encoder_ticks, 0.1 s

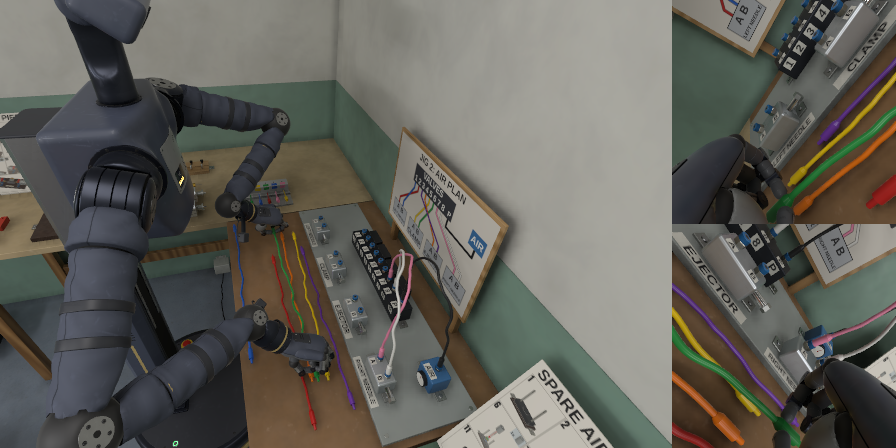R joints -16 62 -30 125 -12 -59 56, 383 -345 49, 15 -33 -93, 99 10 12, 2, tips 18 34 106, 18 57 108, 7 44 66, -10 42 59, -21 41 53. L joints 72 20 -136 129 19 -111 128, 328 159 62, 10 35 -93, -99 -8 -13, 1, tips 17 -34 106, 18 -57 108, 7 -44 68, -10 -41 60, -22 -40 55. Torso joints 787. Base. Camera 304 -762 843, 19 75 -63, 98 -21 4
1865,2750,1711,3474,1916,1376,2690,2,18,34,106,18,57,108,7,44,66,-10,42,59,-21,41,53,2862,2272,503,3514,2269,790,3504,1,17,-34,106,18,-57,108,7,-44,68,-10,-41,60,-22,-40,55,787,0,0,2048

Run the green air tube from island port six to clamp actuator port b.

1970,2651,1676,3414,1904,1362,2631,0,18,35,106,19,55,107,7,44,67,-10,42,60,-21,41,53,2912,2328,482,3492,2219,852,3469,0,18,-36,106,19,-54,106,6,-44,68,-10,-41,59,-21,-40,55,787,0,0,2048
